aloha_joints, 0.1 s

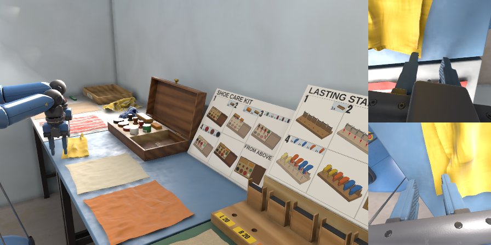R joints -29 -3 97 0 -94 138, 374 -56 24, 0 0 -100, 95 -32 0, 38. L joints -11 1 92 0 -94 -97, 439 145 24, 0 0 -100, -95 32 0, 36. Torso joints 722. Base. Camera 134 -1362 548, 52 79 -31, 83 -55 0
[-0.195, 0.025, 1.608, -0.002, -1.634, -1.701, 0.38, -0.500, -0.059, 1.700, -0.002, -1.644, 2.401, 0.40, 0.722, 0.000, 0.000, 0.000]

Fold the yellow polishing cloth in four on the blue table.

[-0.195, 0.027, 1.597, -0.001, -1.624, -1.702, 0.38, -0.501, -0.060, 1.691, -0.002, -1.632, 2.401, 0.40, 0.722, 0.000, 0.000, 0.000]
